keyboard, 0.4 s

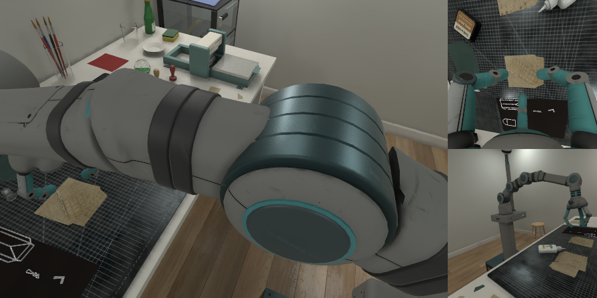R -327 499 374, -9 97 21, 59 22 -78, 66, tips 0 -43 175, 37 22 175, -37 21 175. Camera 1373, 6 72 69, 100 -8 0

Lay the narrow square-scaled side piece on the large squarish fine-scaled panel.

> d12 r17 s6 x1
